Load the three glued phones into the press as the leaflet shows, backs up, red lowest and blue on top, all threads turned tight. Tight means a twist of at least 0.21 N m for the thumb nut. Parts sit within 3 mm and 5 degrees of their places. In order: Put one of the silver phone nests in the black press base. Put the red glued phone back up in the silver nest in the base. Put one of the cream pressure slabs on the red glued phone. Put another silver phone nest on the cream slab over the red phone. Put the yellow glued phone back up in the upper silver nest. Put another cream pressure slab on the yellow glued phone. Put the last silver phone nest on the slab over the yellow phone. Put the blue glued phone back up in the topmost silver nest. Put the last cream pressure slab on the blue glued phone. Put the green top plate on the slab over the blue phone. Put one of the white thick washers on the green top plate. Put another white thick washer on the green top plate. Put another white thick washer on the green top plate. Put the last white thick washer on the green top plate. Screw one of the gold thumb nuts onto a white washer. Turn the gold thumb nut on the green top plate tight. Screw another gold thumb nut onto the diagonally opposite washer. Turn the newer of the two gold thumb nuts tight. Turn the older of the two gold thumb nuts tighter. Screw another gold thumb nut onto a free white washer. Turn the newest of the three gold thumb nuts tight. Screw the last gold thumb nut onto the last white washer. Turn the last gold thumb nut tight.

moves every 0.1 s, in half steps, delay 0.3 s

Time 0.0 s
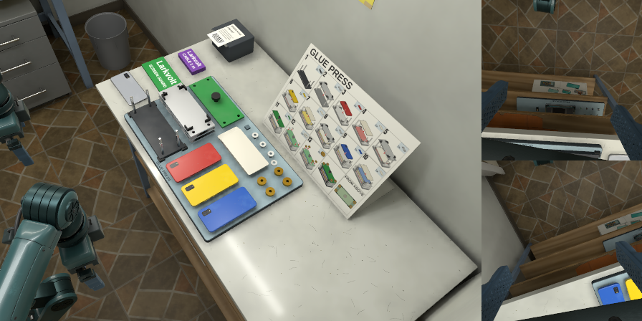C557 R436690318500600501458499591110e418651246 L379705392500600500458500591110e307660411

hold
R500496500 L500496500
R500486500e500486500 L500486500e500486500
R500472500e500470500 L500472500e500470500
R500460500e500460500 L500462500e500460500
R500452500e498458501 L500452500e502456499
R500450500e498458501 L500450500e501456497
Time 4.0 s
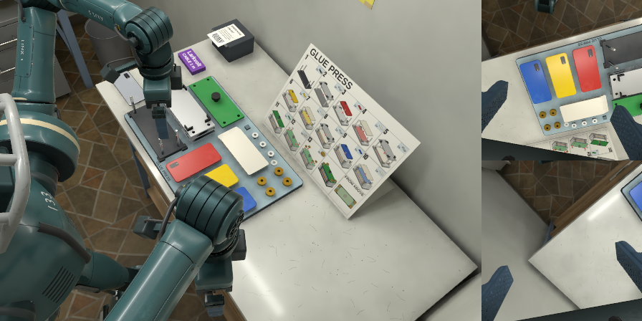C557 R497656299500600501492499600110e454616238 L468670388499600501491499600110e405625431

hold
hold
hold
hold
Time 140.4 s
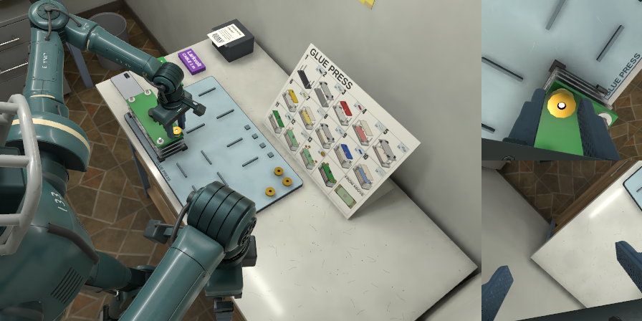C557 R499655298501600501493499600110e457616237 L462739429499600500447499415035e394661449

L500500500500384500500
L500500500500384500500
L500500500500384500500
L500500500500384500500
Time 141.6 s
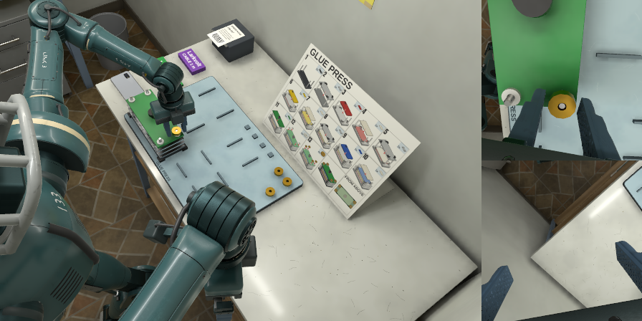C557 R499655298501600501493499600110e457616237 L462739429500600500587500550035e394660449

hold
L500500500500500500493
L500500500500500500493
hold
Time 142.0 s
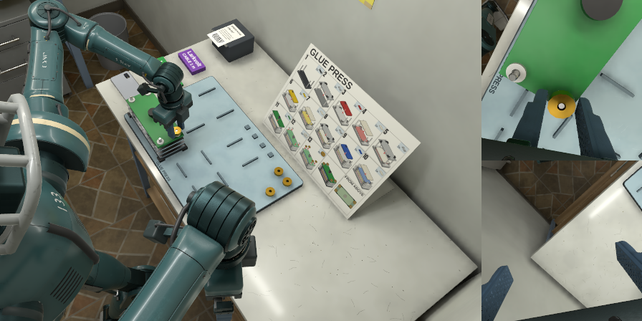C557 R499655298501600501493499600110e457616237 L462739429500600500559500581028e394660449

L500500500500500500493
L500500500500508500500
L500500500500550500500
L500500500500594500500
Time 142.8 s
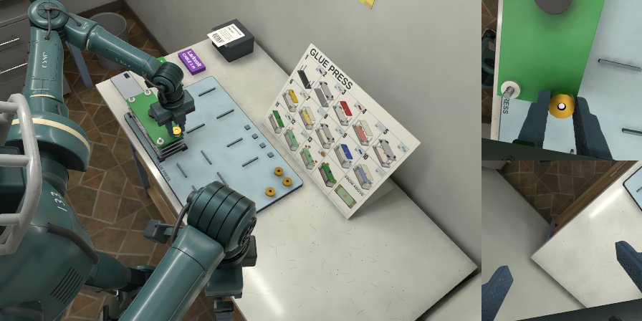C557 R499655298501600501493499600110e457616237 L462739429500600500590500544025e394660449

L499500498500618500500
L499500498500618500500
L499500498500618500500
L499500498500616500500
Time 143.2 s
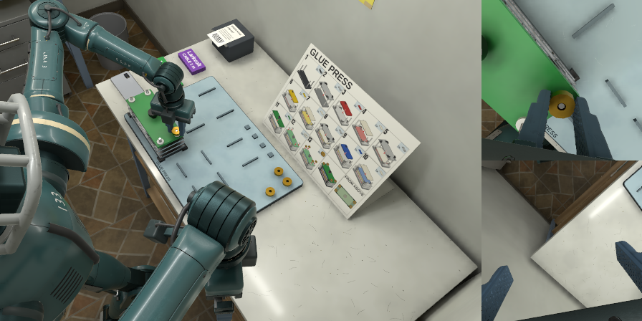C557 R499655298501600501493499600110e457616237 L462739429500600500586500449025e394660449

L497500499500616500500
L497500499500616500500e496506501
L497500499500618500500
L497500499500616500500
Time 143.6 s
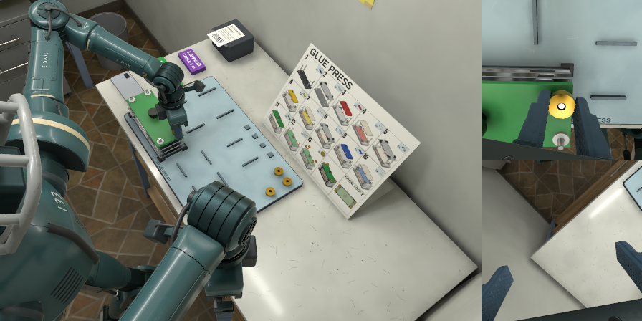C557 R499655298501600501493499600110e457616237 L463739429500600500526500404025e394660449

L498500501500618500500
L498500501500618500500
L498500501500616500500
L498500501500616500500
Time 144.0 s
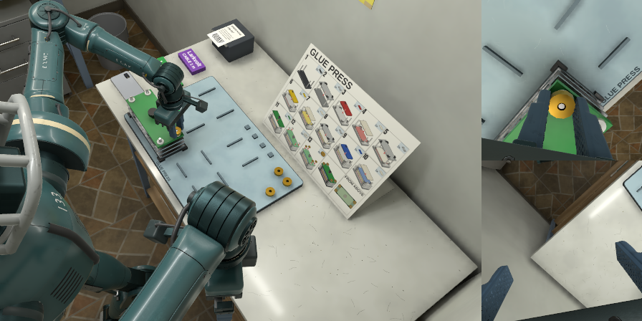C557 R499655298501600501493499600110e457616237 L463739429500600500442500419025e394661449

L498500501500616500500
L498500501500616500500
L498500501500616500500
L498500501500616500500
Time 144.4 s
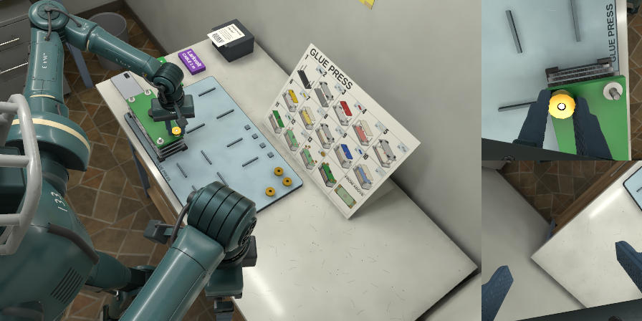C557 R499655298501600501493499600110e457616237 L462739429500600500400500506025e394661449

L500500500500616500500
L500500500500618500500
L500500500500618500500
L500500500500610500500
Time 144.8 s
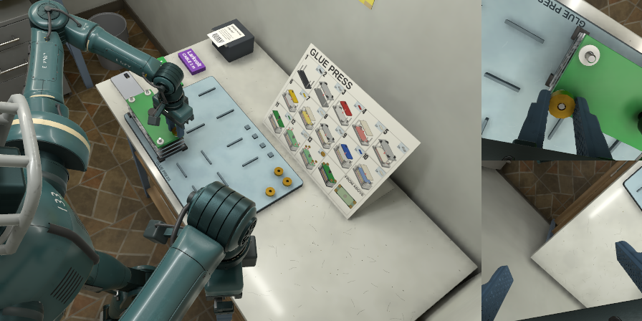C557 R499655298501600501493499600110e457616237 L462739429500600500432500573025e394661449

L500500500500568500500
L500500500500524500500
hold
hold
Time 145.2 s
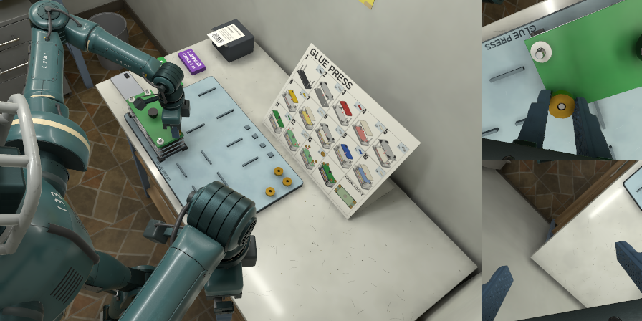C557 R499655298501600501493499600110e457616237 L462739429499600500507500600025e394661449

L500500500500500500510
hold
hold
hold
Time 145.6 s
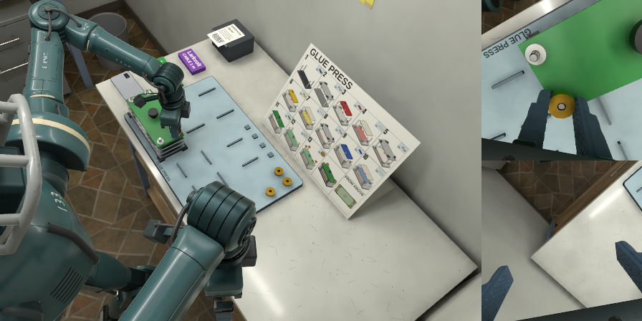C557 R499655298501600501493499600110e457616237 L462739429499600500511500599026e394661449

L500500500500492500500
L500500500500454500500
L500500500500414500500e500504500
L500500500500398500500
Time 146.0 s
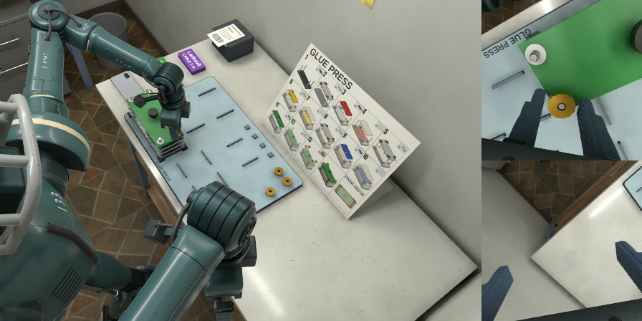C557 R499655298501600501493499600110e457616237 L462739429499600500511500599035e394661449

L500500500500394500500
L500500500500394500500
L500500500500392500500
L500500500500392500500
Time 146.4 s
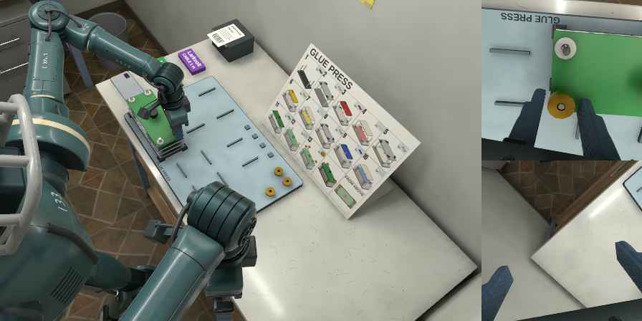C557 R499655298501600501493499600110e457616237 L462740429499600500450500586035e394661449

L500500500500394500500
L500500500500392500500
L500500500500392500500e498506501
L502500499500392500500
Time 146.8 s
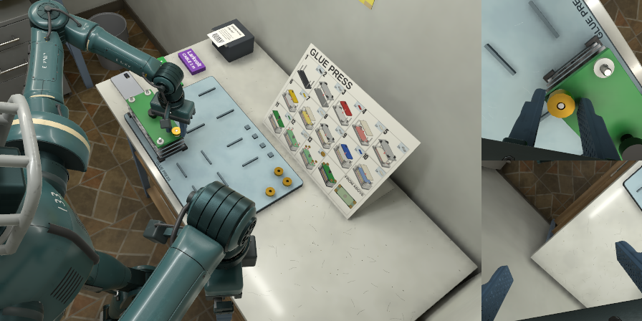C557 R499655298501600501493499600110e457616237 L462740429500600500403500522035e394661449

L502500499500394500500
L500500500500392500500
L500500500500392500500
L500500500500392500500
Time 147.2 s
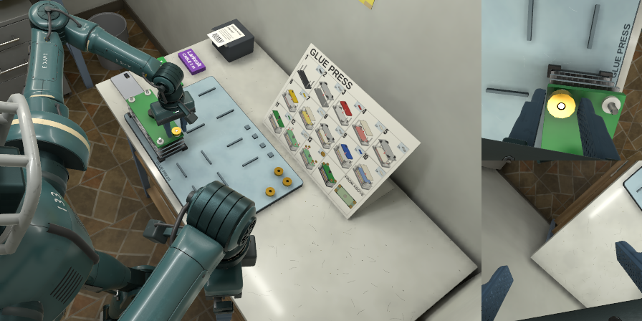C557 R499655298501600501493499600110e457616237 L462740429500600500417499444035e394661449

L500500500500392500500
L498500501500394500500
L500500500500400500500
L500500500500438500500
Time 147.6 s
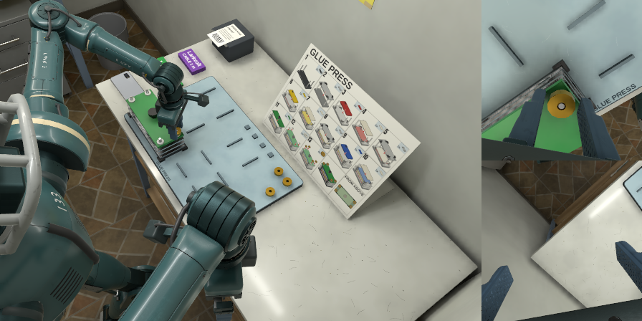C557 R499655298501600501493499600110e457616237 L462740429500600500484500401035e394661449

L500500500500478500493
hold
L500500500500500500493
hold
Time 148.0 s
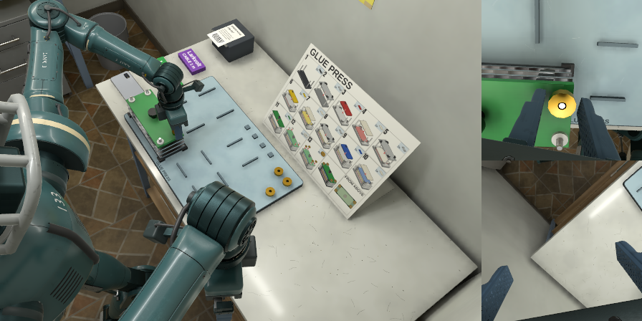C557 R499655298501600501493499600110e457616237 L462740429500600500541500409034e394660449

L500500500500508500493
L500500500500546500500
L500500500500586500493
L500500500500604500504
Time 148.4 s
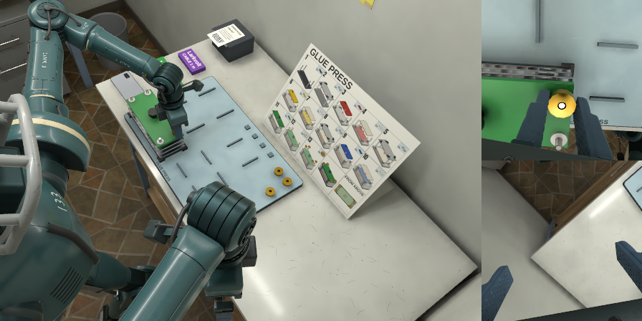C557 R499655298501600501493499600110e457616237 L462740429500600500540500408027e394660449

L500500500500608500500
L500500500500608500500
L500500500502606499500
L500500500502608499500e500506500
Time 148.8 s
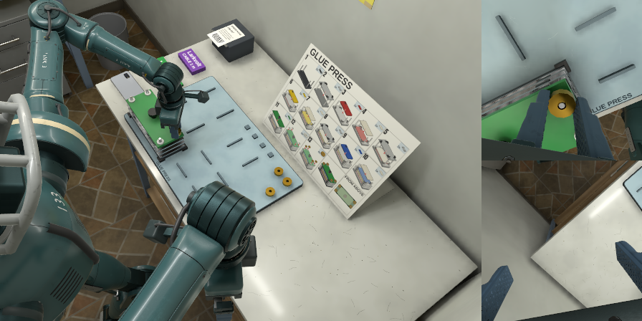C557 R499655298501600501493499600110e457616237 L462740429500600499478499402026e394660449

L500500500500606500500
L500500500500608500500
L500500500500608500500
L500500500500606500500
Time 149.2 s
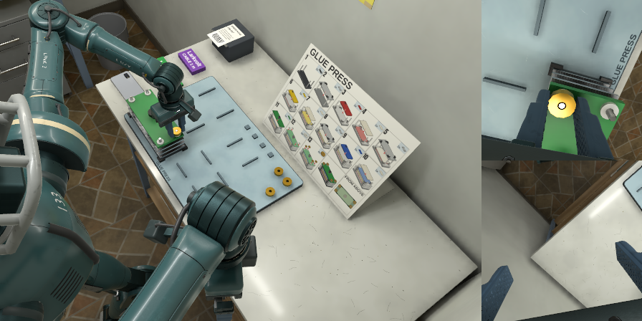C557 R499656298501600501493499600110e457616237 L462740429500600500414500449026e394661449

L499500498500608500500
L499500498500608500500
L499500498500610500500
L499500498500608500500
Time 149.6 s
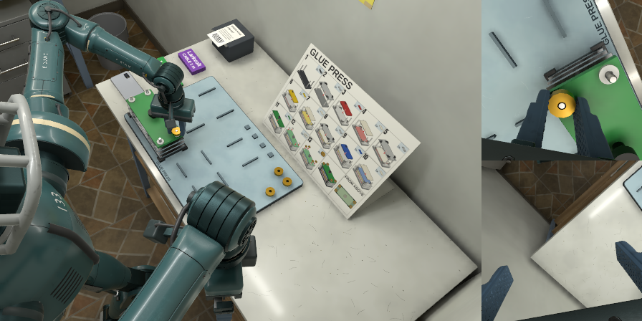C557 R499655298501600501493499600110e457616237 L462740429500600500404500527026e394661449

L499500498500608500500
L499500498500606500500
L497500499500600500500
L498500501500564500500
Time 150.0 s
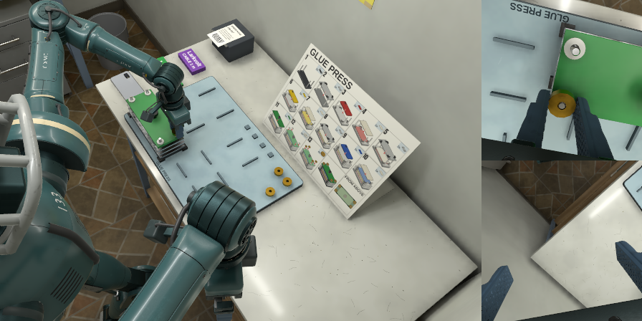C557 R499655298501600501493499600110e457616237 L462740429500600500454500589026e394661449

hold
hold
hold
hold
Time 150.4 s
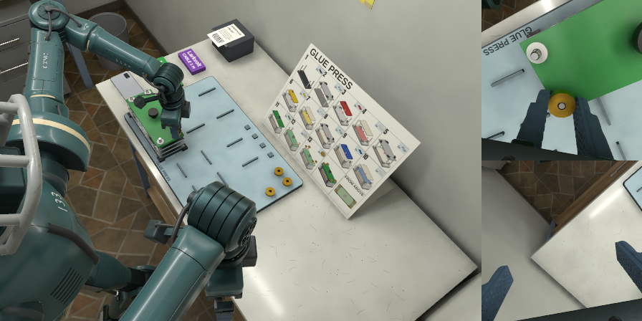C557 R499655298501600501493499600110e457616237 L462740429500600500510500599026e394661449

hold
L498500501500500500510
L498500501500500500508
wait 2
L502494499
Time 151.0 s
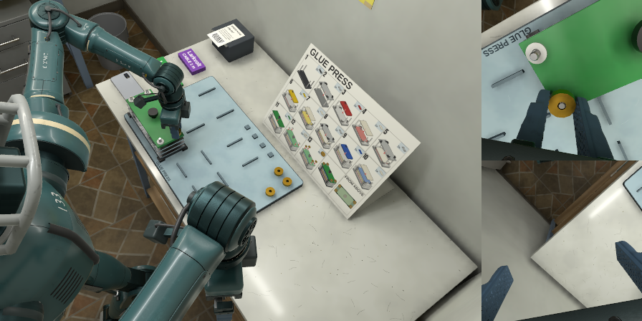C557 R499655298501600501493499600110e457616237 L462740429500600500511500599027e394661449

L502480499
L508476497500492500503
L524484493500476500500
L545496489500458500500
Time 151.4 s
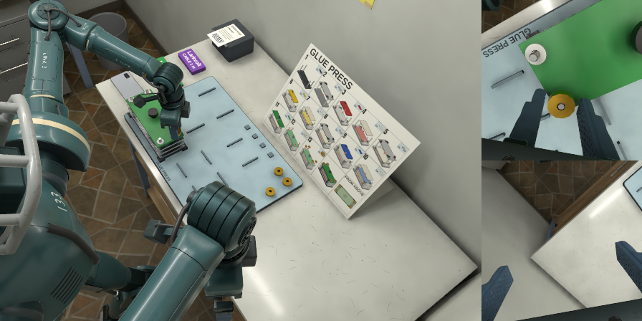C557 R499655298501600501493499600110e457616237 L462739429500600500511500599034e394661449

L564506484500440500500
L574512481500428500500
L578514479500424500500e580608494
L579514478500422500500
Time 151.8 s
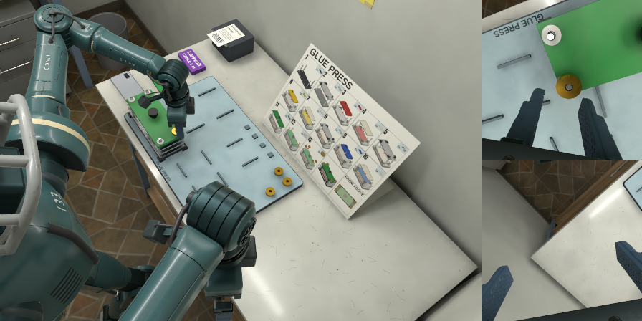C557 R499655298501600501493499600110e457616237 L468736428500600500493500600037e397666450

L582512476500422500500
L581514477500422500500
L579514478502424499500
L579514478502424499500
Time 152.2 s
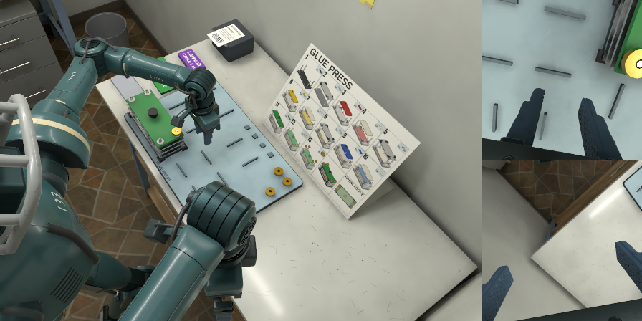C557 R499655298501600501493499600110e457616237 L485738423500600500440500580037e415690449

L579512478499424498500
L579514478499424498500e573512458
L581514477502422499500e571504455
L582512478502422499500
